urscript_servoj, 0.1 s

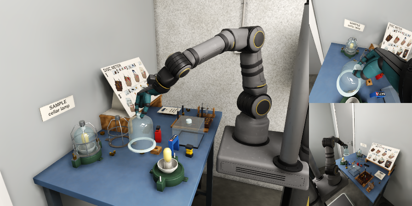R joints -39 6 13 100 -45 55 111, 423 312 258, 21 35 -91, 86 -51 0, 9, tips 13 24 104, 13 53 105, 6 38 53. Torso joints 538. Base. Camera 89 897 532, 40 -85 -33, -91 -40 -6
servoj([-0.6837, 0.0984, 0.2344, 1.7487, -0.7813, 0.9588, 1.9432])
rq_move(226)
set_thumb([0.013, 0.024, 0.104])
set_index([0.013, 0.053, 0.105])
set_middle([0.006, 0.038, 0.053])
set_torso([0.538])
set_base([0.000, 0.000, 0.0000])

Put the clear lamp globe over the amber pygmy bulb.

servoj([-0.7146, -0.0733, 0.2709, 1.8831, -0.7306, 1.0231, 1.9598])
rq_move(255)
set_thumb([0.014, 0.034, 0.101])
set_index([0.014, 0.044, 0.102])
set_base([0.000, 0.000, -0.0002])
